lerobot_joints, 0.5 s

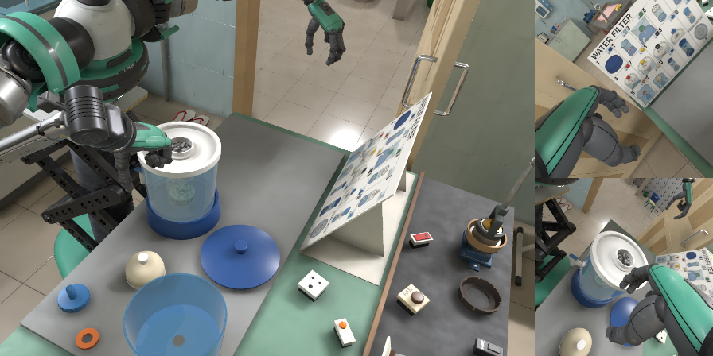R joints 52 74 -16 109 120 -98 -50, 394 -292 249, 0 1 -100, 4 100 1, 63, tips 15 8 124, 24 86 126, 6 86 125, -10 41 66, -21 39 59. L joints 88 75 -56 107 84 -78 16, 522 317 265, 0 0 -100, -96 27 0, 54, tips 15 -12 124, 24 -81 125, 6 -81 125, -10 -40 66, -21 -39 60. Torso joints 213. Base. Camera 812 -761 800, -26 70 -67, 90 42 9
{"right_j1.pos": 51.5, "right_j2.pos": 74.3, "right_j3.pos": -16.0, "right_j4.pos": 109.2, "right_j5.pos": 120.3, "right_j6.pos": -97.6, "right_j7.pos": -50.5, "right_grip.pos": 66, "right_thumb_x.pos": 15.2, "right_thumb_y.pos": 7.7, "right_thumb_z.pos": 124.4, "right_index_x.pos": 23.9, "right_index_y.pos": 85.9, "right_index_z.pos": 125.5, "right_middle_x.pos": 6.0, "right_middle_y.pos": 85.8, "right_middle_z.pos": 125.2, "right_ring_x.pos": -10.0, "right_ring_y.pos": 40.7, "right_ring_z.pos": 65.8, "right_little_x.pos": -21.1, "right_little_y.pos": 39.4, "right_little_z.pos": 59.1, "left_j1.pos": 88.4, "left_j2.pos": 74.8, "left_j3.pos": -55.6, "left_j4.pos": 107.2, "left_j5.pos": 84.4, "left_j6.pos": -78.1, "left_j7.pos": 15.9, "left_grip.pos": 56, "left_thumb_x.pos": 15.1, "left_thumb_y.pos": -12.4, "left_thumb_z.pos": 124.5, "left_index_x.pos": 23.8, "left_index_y.pos": -80.7, "left_index_z.pos": 125.5, "left_middle_x.pos": 6.2, "left_middle_y.pos": -81.1, "left_middle_z.pos": 125.1, "left_ring_x.pos": -9.8, "left_ring_y.pos": -39.9, "left_ring_z.pos": 66.0, "left_little_x.pos": -21.5, "left_little_y.pos": -39.4, "left_little_z.pos": 59.9, "t1.pos": 213.2, "forward.pos": 0.0, "left.pos": 0.0, "turn_left.pos": 0.0}

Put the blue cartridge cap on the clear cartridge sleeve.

{"right_j1.pos": 33.7, "right_j2.pos": 85.6, "right_j3.pos": -17.9, "right_j4.pos": 97.3, "right_j5.pos": 123.7, "right_j6.pos": -106.3, "right_j7.pos": -99.5, "right_grip.pos": 66, "right_thumb_x.pos": 15.3, "right_thumb_y.pos": 7.6, "right_thumb_z.pos": 124.4, "right_index_x.pos": 23.9, "right_index_y.pos": 86.1, "right_index_z.pos": 125.5, "right_middle_x.pos": 5.9, "right_middle_y.pos": 86.0, "right_middle_z.pos": 125.3, "right_ring_x.pos": -10.0, "right_ring_y.pos": 40.9, "right_ring_z.pos": 65.8, "right_little_x.pos": -21.5, "right_little_y.pos": 39.3, "right_little_z.pos": 58.3, "left_j1.pos": 88.5, "left_j2.pos": 74.8, "left_j3.pos": -55.6, "left_j4.pos": 107.2, "left_j5.pos": 84.4, "left_j6.pos": -78.2, "left_j7.pos": 15.9, "left_grip.pos": 56, "left_thumb_x.pos": 15.2, "left_thumb_y.pos": -12.4, "left_thumb_z.pos": 124.5, "left_index_x.pos": 23.8, "left_index_y.pos": -80.9, "left_index_z.pos": 125.5, "left_middle_x.pos": 6.2, "left_middle_y.pos": -81.3, "left_middle_z.pos": 125.1, "left_ring_x.pos": -9.8, "left_ring_y.pos": -39.9, "left_ring_z.pos": 66.0, "left_little_x.pos": -21.3, "left_little_y.pos": -39.5, "left_little_z.pos": 59.9, "t1.pos": 212.9, "forward.pos": 0.0, "left.pos": 0.2, "turn_left.pos": 0.0}
